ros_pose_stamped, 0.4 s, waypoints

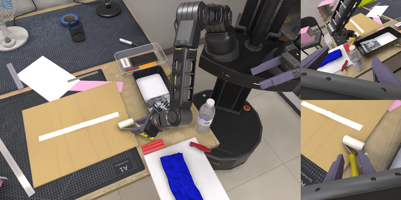R 569 -381 58, -4 -67 -74, -100 6 0, 36. L 378 6 324, 41 -76 -50, -88 -20 -43, 110. Camera 1026 -141 949, -55 -21 -81, -36 93 0
right_pose: {position: {x: 0.5694, y: -0.3808, z: 0.0576}, orientation: {x: 0.641, y: -0.678, z: 0.246, w: 0.261}}
right_gripper: {position: 0.0358}
left_pose: {position: {x: 0.3782, y: 0.0058, z: 0.3242}, orientation: {x: 0.606, y: -0.618, z: 0.482, w: 0.137}}
left_gripper: {position: 0.1100}

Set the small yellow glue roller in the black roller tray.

right_pose: {position: {x: 0.5694, y: -0.3817, z: 0.0243}, orientation: {x: 0.639, y: -0.681, z: 0.245, w: 0.260}}
left_pose: {position: {x: 0.3781, y: 0.0059, z: 0.3243}, orientation: {x: 0.605, y: -0.618, z: 0.483, w: 0.137}}
